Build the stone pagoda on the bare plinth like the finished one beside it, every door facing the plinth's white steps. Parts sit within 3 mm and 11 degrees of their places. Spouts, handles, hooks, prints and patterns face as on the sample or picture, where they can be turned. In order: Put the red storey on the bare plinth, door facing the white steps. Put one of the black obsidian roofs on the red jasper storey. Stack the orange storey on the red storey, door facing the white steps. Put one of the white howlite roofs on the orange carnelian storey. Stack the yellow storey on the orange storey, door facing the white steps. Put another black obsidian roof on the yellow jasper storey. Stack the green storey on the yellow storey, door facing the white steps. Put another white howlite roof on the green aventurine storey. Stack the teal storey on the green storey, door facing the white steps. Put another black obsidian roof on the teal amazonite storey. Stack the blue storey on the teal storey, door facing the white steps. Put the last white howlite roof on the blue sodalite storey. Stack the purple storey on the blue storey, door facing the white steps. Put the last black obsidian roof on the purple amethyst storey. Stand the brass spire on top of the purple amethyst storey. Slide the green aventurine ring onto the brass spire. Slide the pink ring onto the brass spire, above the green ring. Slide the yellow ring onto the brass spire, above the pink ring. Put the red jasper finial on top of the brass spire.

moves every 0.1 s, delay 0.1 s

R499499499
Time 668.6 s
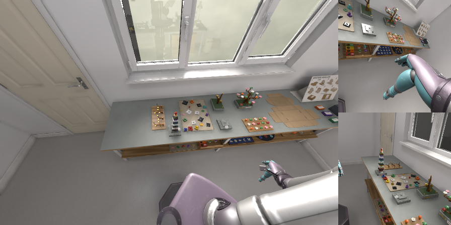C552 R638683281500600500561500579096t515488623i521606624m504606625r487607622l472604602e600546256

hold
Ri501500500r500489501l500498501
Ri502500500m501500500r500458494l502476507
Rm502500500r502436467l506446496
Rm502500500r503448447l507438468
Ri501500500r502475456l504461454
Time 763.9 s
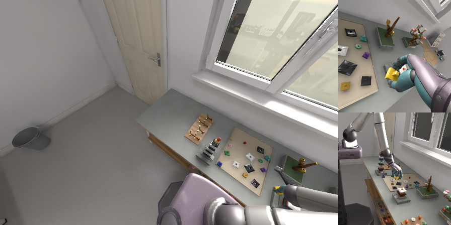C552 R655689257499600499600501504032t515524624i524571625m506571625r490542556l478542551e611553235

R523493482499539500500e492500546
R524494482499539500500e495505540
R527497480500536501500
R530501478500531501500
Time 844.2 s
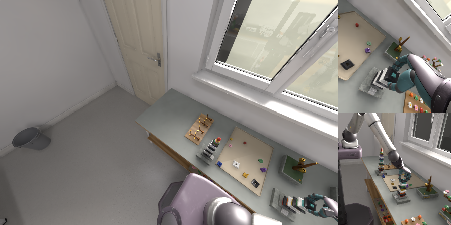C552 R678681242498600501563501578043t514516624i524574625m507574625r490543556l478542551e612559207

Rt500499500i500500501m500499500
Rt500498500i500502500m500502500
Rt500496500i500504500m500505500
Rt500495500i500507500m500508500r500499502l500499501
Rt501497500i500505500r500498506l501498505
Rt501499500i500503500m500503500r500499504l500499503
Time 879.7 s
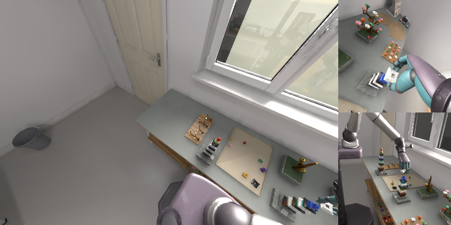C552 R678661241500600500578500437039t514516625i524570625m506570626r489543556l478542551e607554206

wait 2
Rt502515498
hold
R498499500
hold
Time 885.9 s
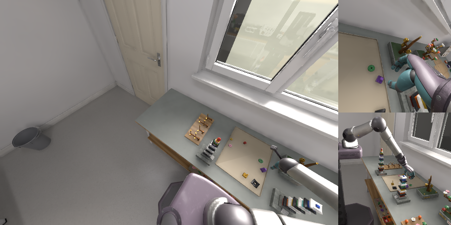C552 R672700289499600500598501522035t515522624i524572625m507572625r490540566l479539560e628582222

R499540499e509538501
R499526499e505525499
R499514499500500500500e503516501
hold
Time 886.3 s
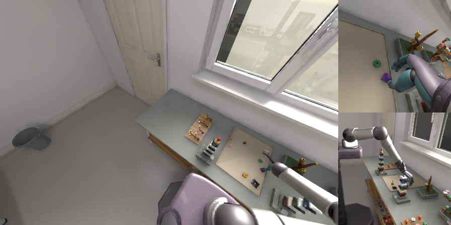C552 R672714290500600500596500527035t515522624i524572625m507572625r490540566l479539560e631596222

hold
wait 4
R500499499
hold
hold
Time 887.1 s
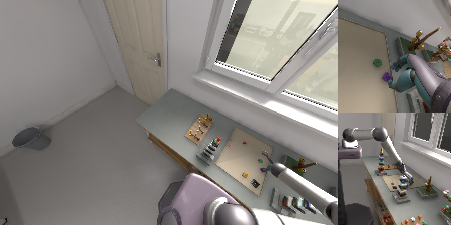C552 R672715289500600500596500527035t515522624i524572625m507572625r490540566l479539560e631597221

hold
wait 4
R499502501t500505500i500496500m500496500
R498505501
R498510501i500496500m500496500
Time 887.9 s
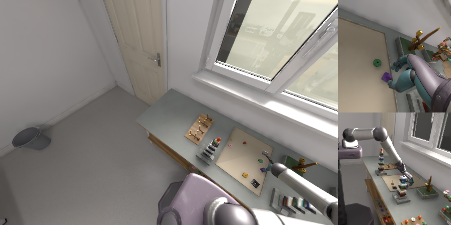C552 R672715289500600500596500527034t515523624i524571625m507572625r490540566l479539560e631597221

R498513501t500504500i500496500m500496500
R498512500i500499500m500499500l500500499
R499509500i500498500m500497500l500499500
Rt500503499i500498499r500500499l500500499
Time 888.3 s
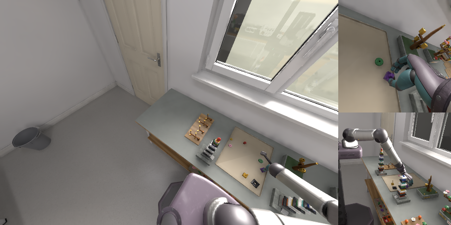C552 R672719290499600500596501527023t515528624i524566625m507566625r490540566l479539560e632601222

Rt500499500i500501500m500501500r499500500l501500500
R499501500t500504499i500498499m500499499r500500499
R499500500t500502501i500497501m500496501r500500501l500500501
Rm500496501
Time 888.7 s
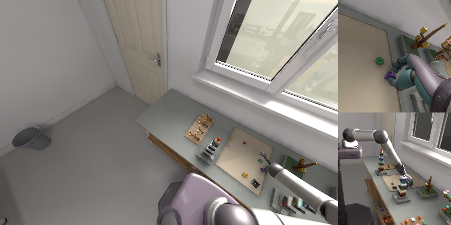C552 R672720290500600500596500527020t515531624i524565625m507565625r490540566l479539559e632602223

Rt500502501i500497501m500496501
Rt500502499m500498499
Rt500508498i499496499m500496498r500500498l500500498
Rt499501500i500498500m500498500r500500499l501500500
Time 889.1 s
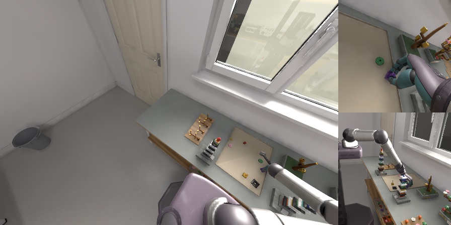C552 R672720290500600500596500527014t515532625i524562626m507562626r490540567l478539560e632602223

Rm500499500
Rt500504499i500497499m499497499l501500500
Rt501508498i499496499m499496498r500500497l500500497
Rt501505498i500498499m500497498
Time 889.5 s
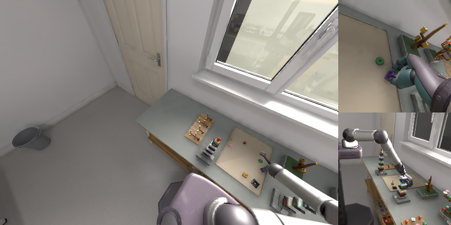C552 R672720290500600500596500527012t515533624i524559625m506561626r490540566l479539559e632602223

Rt500503499r500500497
R497499501t500502499i500501500m500498499r500501498l500501498
R493499504i500499500m500499500
R490499506t501502499
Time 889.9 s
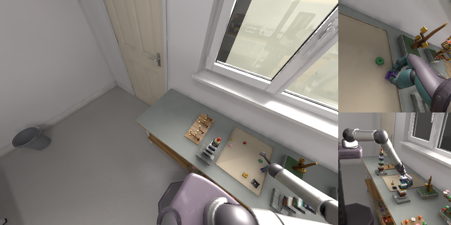C552 R672720290500600500596500527010t515534624i524559625m506559624r490540562l479540556e632602223

R488500508t501503499i500497499m500499500r500501499
R490500506
R493500504t500502500
Rt500503500l500500499
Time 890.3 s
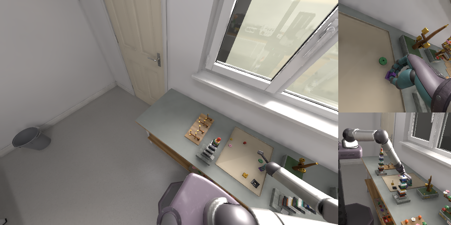C552 R669720292500600500596500527009t515534624i524558625m506559625r490541561l479540555e632602224

Rt500502500i499498500
hold
R499499500t501503499m500499500
Rt501502500i500499500l501500501
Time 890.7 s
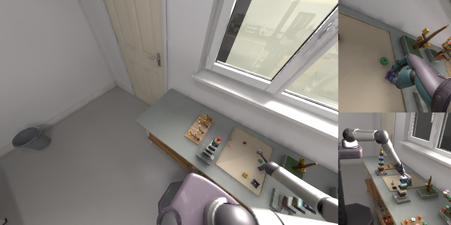C552 R668720292500600500596500527009t515534624i523558625m506559625r490542561l478540555e632602224

Rt501501500r500499501
Rm500499500
Rt500501500i500499500m500500499r499500500l499500500
Rt500499500i500501500m500501500r500501499l499500499
Rt500497500i500504500m500504500
Rt500495500i500506500m500506501
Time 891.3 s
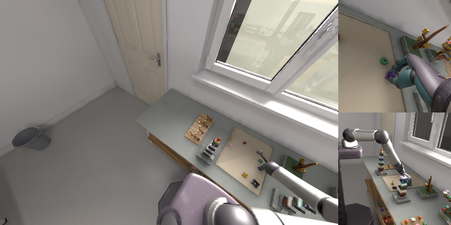C552 R668720292500600500596500527010t515533624i524559626m506559625r490542561l478540555e632602224

Rt500489500i501515500m500512501r500500502l501500502
Ri500515499
Ri500508500
Ri500501500r500500502l500500502
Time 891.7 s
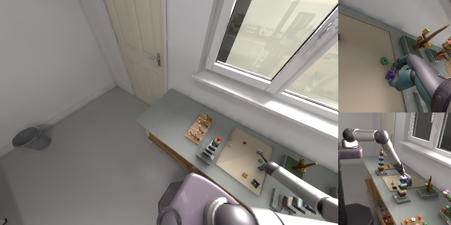C552 R668720292500600500596500527033t515523624i524573625m506571626r490542562l478540556e632602224

hold
Rr500500502
Rr500499501l500500501
R499498500r500499501e500502498
R499493500r500499501
R499488499r500499501l501499501
